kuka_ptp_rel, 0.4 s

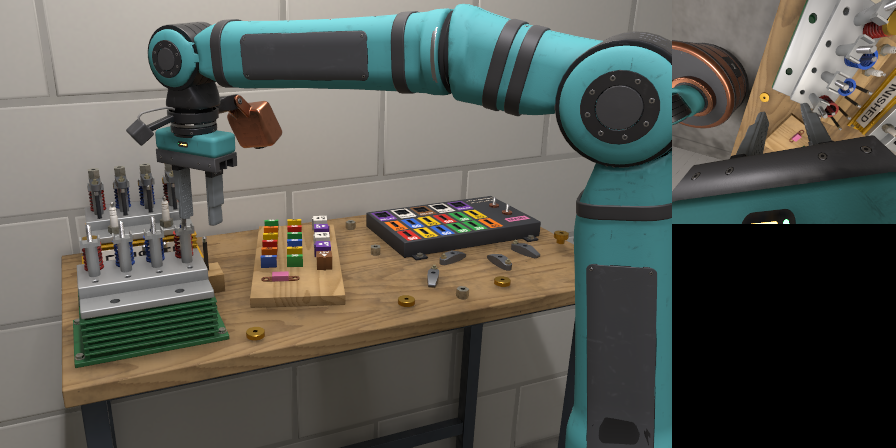R joints -33 1 92 0 87 94, 571 329 202, 0 0 -100, 88 48 0, 46. Base. Camera -335 613 531, 82 -46 -35, -49 -87 0

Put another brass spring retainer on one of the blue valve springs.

PTP_REL {A1 1.67, A2 -3.27, A3 11.40, A4 -0.11, A5 -8.02, A6 11.60}
